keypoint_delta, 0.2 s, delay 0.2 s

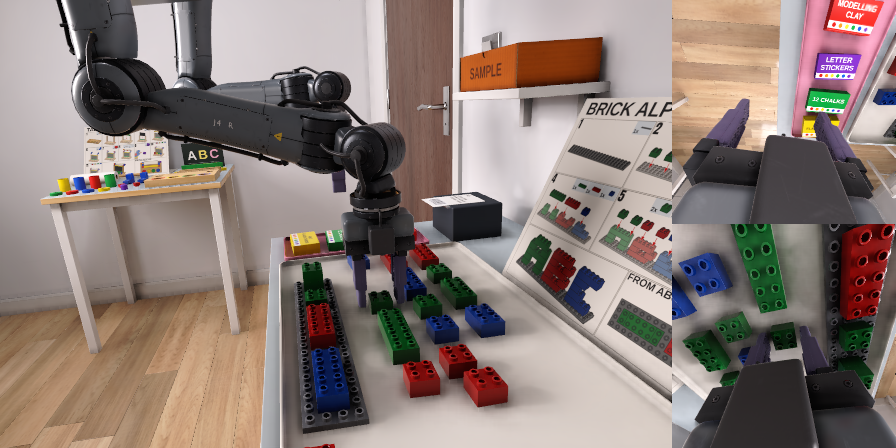R 44 275 561, 0 100 0, -100 0 -7, 44. L -6 182 961, 0 100 0, 0 0 -100, 94. Base. Camera 1062, -2 28 96, 100 7 0

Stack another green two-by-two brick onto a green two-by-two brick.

R500505500471499496527499500 L500500500 B500500500
